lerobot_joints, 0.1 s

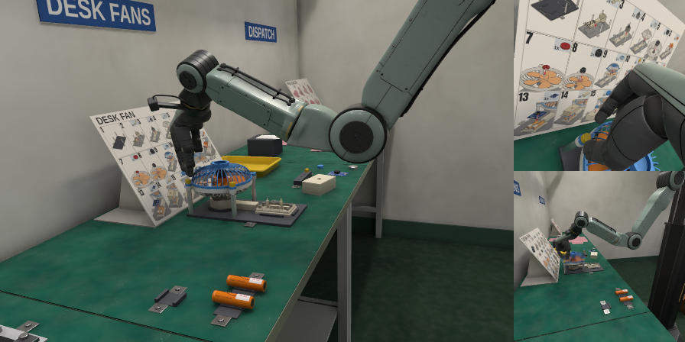R joints -2 25 92 -28 -89 40, 713 -60 927, 2 -3 -100, 71 -70 4, 15, tips 19 32 148, 20 81 150, 8 52 89, -13 48 80. Torso joints 664. Base. Camera 180 750 1156, 38 -89 -25, -92 -38 -6
{"j1.pos": -2.2, "j2.pos": 25.3, "j3.pos": 92.4, "j4.pos": -27.7, "j5.pos": -89.1, "j6.pos": 39.9, "grip.pos": 13, "thumb_x.pos": 18.9, "thumb_y.pos": 32.0, "thumb_z.pos": 148.2, "index_x.pos": 20.1, "index_y.pos": 80.7, "index_z.pos": 150.0, "middle_x.pos": 8.0, "middle_y.pos": 52.1, "middle_z.pos": 89.2, "ring_x.pos": -13.4, "ring_y.pos": 48.4, "ring_z.pos": 79.6, "t1.pos": 664.2, "forward.pos": 0.0, "left.pos": 0.0, "turn_left.pos": 0.0}

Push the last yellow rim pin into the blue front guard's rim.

{"j1.pos": -1.9, "j2.pos": 25.4, "j3.pos": 93.4, "j4.pos": -27.6, "j5.pos": -90.0, "j6.pos": 39.2, "grip.pos": 13, "thumb_x.pos": 18.9, "thumb_y.pos": 32.1, "thumb_z.pos": 148.2, "index_x.pos": 19.5, "index_y.pos": 80.6, "index_z.pos": 149.7, "middle_x.pos": 7.9, "middle_y.pos": 52.3, "middle_z.pos": 89.5, "ring_x.pos": -13.4, "ring_y.pos": 48.0, "ring_z.pos": 79.4, "t1.pos": 664.3, "forward.pos": 0.0, "left.pos": 0.0, "turn_left.pos": 0.0}
